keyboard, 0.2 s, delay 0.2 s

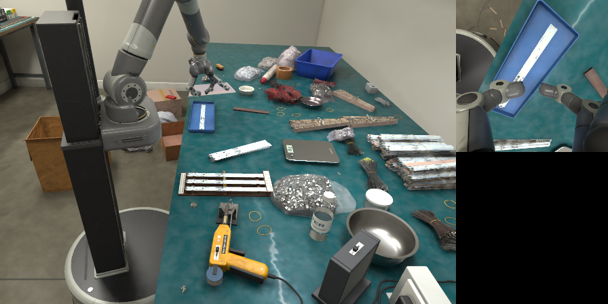R -96 613 1478, 7 100 4, 84 -8 54, 21, tips 0 -23 158, 30 124 157, 0 21 160, -30 123 159. Base. Camera 727, 2 54 84, 100 -5 0

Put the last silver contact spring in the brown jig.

> a8 w39 q15
